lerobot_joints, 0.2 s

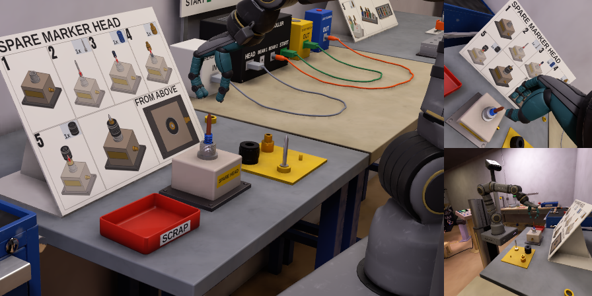R joints -54 -18 -52 116 -15 39 0, 458 -12 180, 0 -1 -100, 99 12 0, 22, tips 13 22 105, 20 56 105, 6 56 105. Torso joints 515. Base. Camera -309 904 536, 59 -73 -36, -77 -64 5
{"j1.pos": -53.8, "j2.pos": -17.6, "j3.pos": -52.1, "j4.pos": 115.7, "j5.pos": -14.7, "j6.pos": 38.9, "j7.pos": -0.1, "grip.pos": 28, "thumb_x.pos": 12.9, "thumb_y.pos": 21.5, "thumb_z.pos": 104.7, "index_x.pos": 20.2, "index_y.pos": 56.4, "index_z.pos": 105.0, "middle_x.pos": 5.8, "middle_y.pos": 56.2, "middle_z.pos": 105.3, "t1.pos": 514.9, "forward.pos": 0.0, "left.pos": 0.0, "turn_left.pos": 0.0}

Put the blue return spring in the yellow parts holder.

{"j1.pos": -56.0, "j2.pos": -14.4, "j3.pos": -56.9, "j4.pos": 122.3, "j5.pos": -11.5, "j6.pos": 29.3, "j7.pos": -2.8, "grip.pos": 28, "thumb_x.pos": 13.0, "thumb_y.pos": 21.6, "thumb_z.pos": 104.7, "index_x.pos": 20.0, "index_y.pos": 56.9, "index_z.pos": 105.5, "middle_x.pos": 5.8, "middle_y.pos": 56.3, "middle_z.pos": 105.3, "t1.pos": 515.0, "forward.pos": 0.1, "left.pos": 0.0, "turn_left.pos": 0.0}
